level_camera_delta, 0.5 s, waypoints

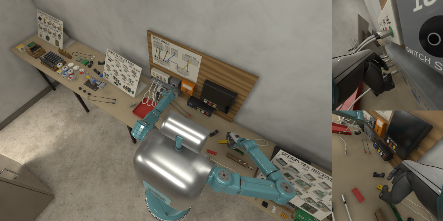R 433 1237 528, -26 97 1, 3 0 100, 10, tips 18 29 106, 18 65 108, 6 43 74. L -27 1355 1071, 7 88 46, 82 21 -53, 8, tips 15 -30 107, 18 -62 108, 7 -45 64. Base. Camera 1418, 0 84 54, 100 -1 0

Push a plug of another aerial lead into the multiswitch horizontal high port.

R500500500500500500499t500500500i500500500m500500500 L525459405499525499503t502501500i499496500m500501510 B500500500
